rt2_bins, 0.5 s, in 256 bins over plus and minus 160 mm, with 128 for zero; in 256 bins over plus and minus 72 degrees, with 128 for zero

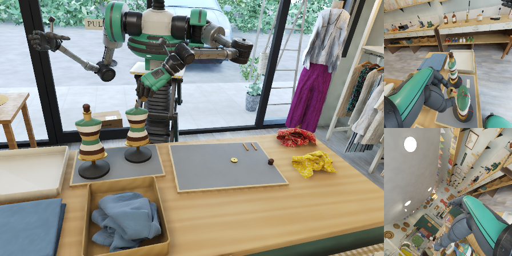R 383 -350 477, 54 83 17, 80 -56 22, 96, tips 15 -12 123, 21 106 124, 4 106 125, -13 107 122, -28 104 102. L 495 29 311, -29 -34 -89, -75 66 -1, 12, tips 15 -26 124, 15 -61 125, 7 -45 63, -10 -42 56, -22 -41 51. Base. Camera 1429 239 697, -88 -2 -48, -6 100 7

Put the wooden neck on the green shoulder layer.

0 128 128 128 128 128 128 0 128 128 128 128 128 128 128 128 128 128 128 128 128 128 128 113 106 126 128 128 129 255 128 128 128 128 128 128 128 128 128 128 128 128 128 128 128 128 128 128
